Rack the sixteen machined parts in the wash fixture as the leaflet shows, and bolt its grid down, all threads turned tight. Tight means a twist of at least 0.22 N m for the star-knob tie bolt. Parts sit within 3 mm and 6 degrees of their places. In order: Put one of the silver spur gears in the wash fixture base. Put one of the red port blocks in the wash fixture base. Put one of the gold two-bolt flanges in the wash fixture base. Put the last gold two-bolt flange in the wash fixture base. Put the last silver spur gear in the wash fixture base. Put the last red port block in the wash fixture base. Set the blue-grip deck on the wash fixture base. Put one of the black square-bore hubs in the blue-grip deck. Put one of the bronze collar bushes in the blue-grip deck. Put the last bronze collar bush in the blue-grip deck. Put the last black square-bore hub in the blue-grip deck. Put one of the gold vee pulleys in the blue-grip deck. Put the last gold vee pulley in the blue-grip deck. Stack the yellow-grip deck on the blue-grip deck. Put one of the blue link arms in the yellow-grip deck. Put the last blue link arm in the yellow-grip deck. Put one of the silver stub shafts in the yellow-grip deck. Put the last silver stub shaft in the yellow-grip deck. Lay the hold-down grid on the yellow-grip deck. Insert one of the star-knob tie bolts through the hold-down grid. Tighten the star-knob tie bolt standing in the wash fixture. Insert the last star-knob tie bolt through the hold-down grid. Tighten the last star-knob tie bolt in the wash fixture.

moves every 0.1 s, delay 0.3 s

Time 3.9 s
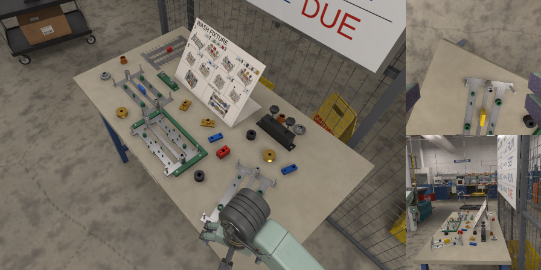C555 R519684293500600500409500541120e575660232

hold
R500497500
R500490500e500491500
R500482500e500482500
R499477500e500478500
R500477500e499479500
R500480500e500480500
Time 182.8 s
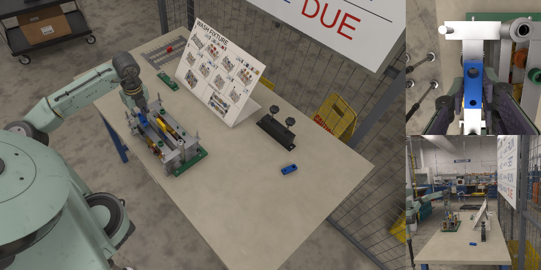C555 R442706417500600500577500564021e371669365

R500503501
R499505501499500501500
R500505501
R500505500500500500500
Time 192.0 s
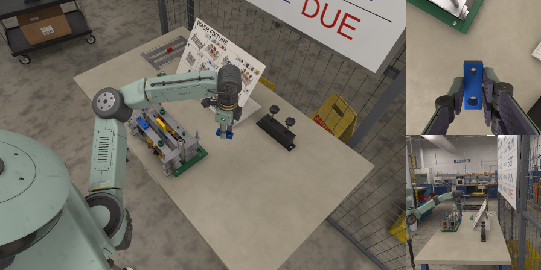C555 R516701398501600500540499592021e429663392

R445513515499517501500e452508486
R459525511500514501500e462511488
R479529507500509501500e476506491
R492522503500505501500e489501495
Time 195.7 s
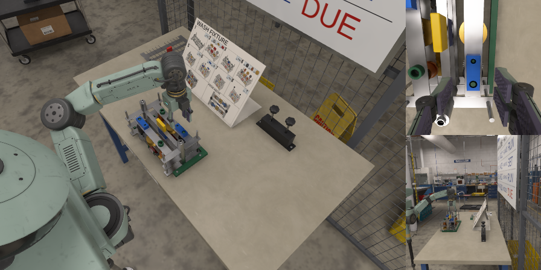C555 R479698408500600500577500564052e396663382

hold
R500500500
hold
B501503500
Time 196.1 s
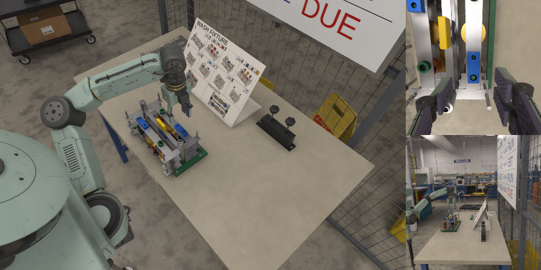C555 R479693408500600500577500564052e398661382

B502506500
B502510500
B503514500
B504518500
B505522501
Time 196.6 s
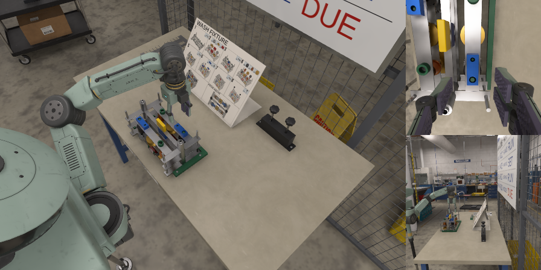C555 R478693410500600500577500564052e397661383

B506526501
B507528500
B507531500
B508533500
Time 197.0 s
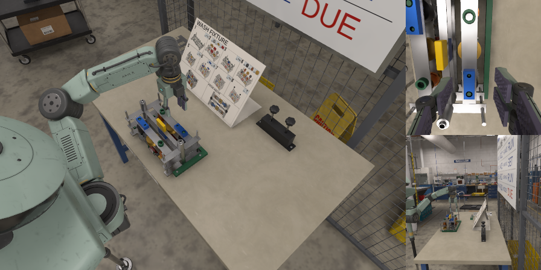C555 R474693418500600500576500564052e393661390

B508535501
B509538501
B509540501
B510541500
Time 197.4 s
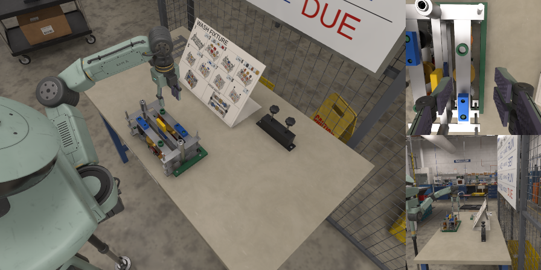C555 R467693431500600500576500564052e387661402

B510542500
B510544501
B510544501
B510544501
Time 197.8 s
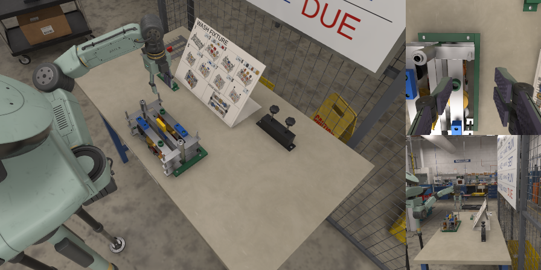C555 R459693447500600500576500565052e379661418

B510543500
B510542500
B510541501
B510540501
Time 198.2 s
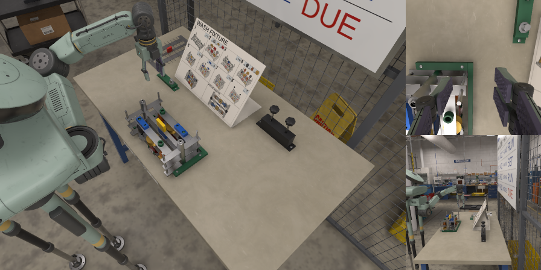C555 R449693465500600500576500565052e369661436

B509539500
B509537500
B508535501
B507531501
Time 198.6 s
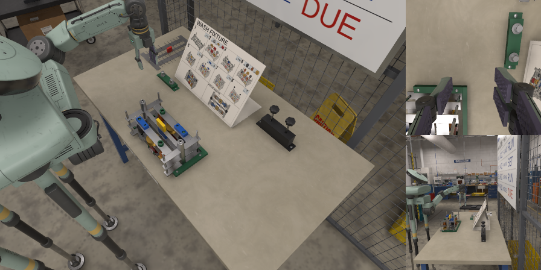C555 R441693482500600500576500565052e361661453

B507528500
B506525500
B505523500
B504520500
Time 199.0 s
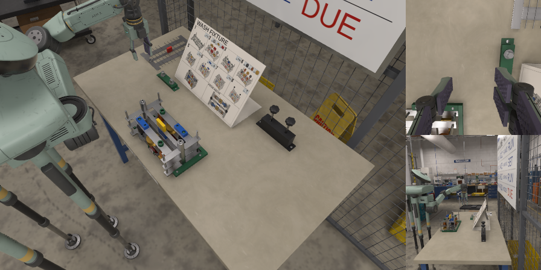C555 R434693496500600500576500565052e353661467

B504516500
B503511501
B502507501
B501504500
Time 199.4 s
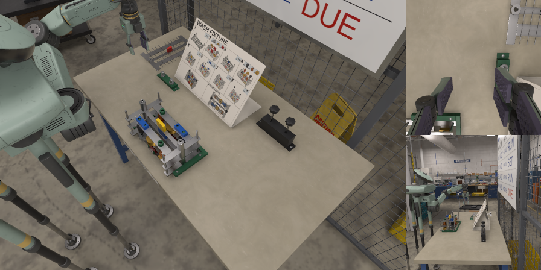C555 R429693505500600500576500565052e349661476

hold
hold
R502502500
R509510501
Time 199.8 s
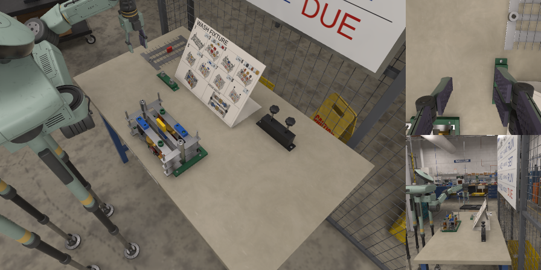C555 R428693507500600500576500565052e347661480

R519521503
R529532505e519510513
R534539506e523513515
R534541505500501499500e524518516
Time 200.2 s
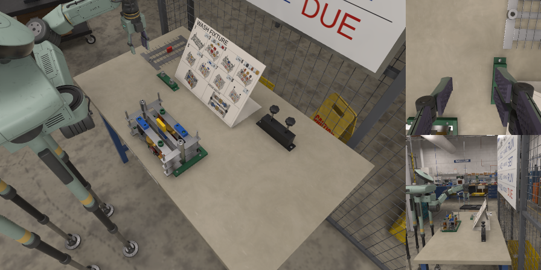C555 R431696507500600500576500565052e348662481

R532540504e523517514
R523535503
R512526502
R505514501
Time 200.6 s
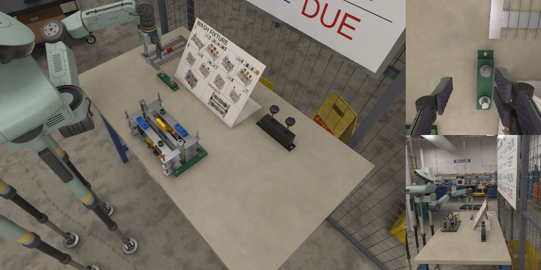C555 R445713510500600499576501564052e358668487

R501505500
hold
hold
R501510501500500500482
